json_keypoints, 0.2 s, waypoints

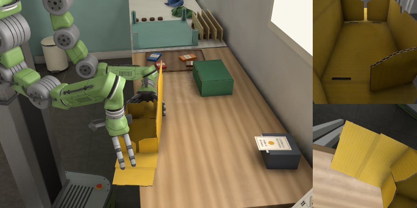R 475 -311 968, 1 -2 -100, -54 84 -2, 126, tips 18 -99 129, 18 101 130, -18 100 130, -18 -101 130. L 483 22 903, 11 -96 -26, -99 -11 -1, 126, tips 19 85 139, 18 -87 137, -18 -84 139, -18 86 138. Base. Camera 790 -1115 1711, -18 82 -55, 98 19 -3
{"right": {"points": [474.3, -308.2, 1088.4, 514.7, -372.5, 970.3, 436.1, -249.4, 966.6], "thumb": [17.9, -99.3, 129.4], "index": [18.4, 100.7, 130.2], "middle": [-18.4, 100.5, 130.1], "ring": [-18.4, -100.8, 130.0]}, "left": {"points": [470.0, 137.3, 933.5, 410.7, 14.0, 901.7, 555.9, 30.2, 903.7], "thumb": [18.6, 85.3, 139.0], "index": [18.4, -87.0, 137.5], "middle": [-18.4, -83.9, 139.3], "ring": [-18.4, 86.4, 138.0]}, "base": [0.0, 0.0, 0.000]}

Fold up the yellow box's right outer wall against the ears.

{"right": {"points": [474.4, -348.1, 1085.6, 499.2, -421.9, 968.7, 450.3, -284.4, 962.7], "thumb": [18.0, -100.8, 127.0], "index": [18.4, 102.3, 129.0], "middle": [-18.4, 102.4, 128.7], "ring": [-18.4, -102.6, 128.7]}, "left": {"points": [470.3, 137.4, 932.9, 411.0, 14.0, 901.2, 556.2, 30.3, 903.1], "thumb": [18.6, 84.7, 139.8], "index": [18.4, -88.0, 136.5], "middle": [-18.4, -86.0, 138.3], "ring": [-18.4, 87.4, 137.0]}, "base": [-0.1, -0.4, 0.000]}
